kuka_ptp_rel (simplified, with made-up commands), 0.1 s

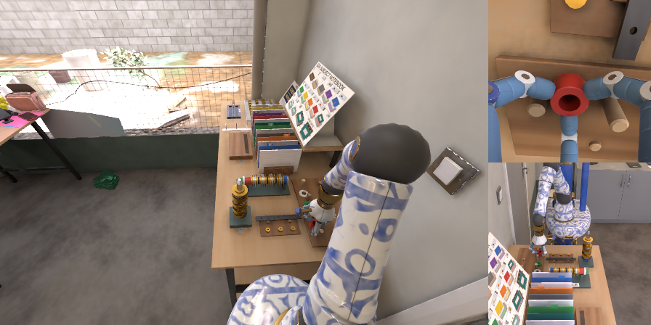R joints 24 28 1 122 0 29 1, 411 -153 27, 0 0 -100, 91 -41 0, 30, tips 0 -24 132, 20 11 132, -19 11 132. Torso joints 504. Base. Camera 23 147 735, 73 -4 -68, -5 -100 0

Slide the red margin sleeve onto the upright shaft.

PTP_REL {A1 0.00, A2 -0.57, A3 0.00, A4 0.02, A5 0.01, A6 0.53, A7 -0.01}
GRIP(14.8)
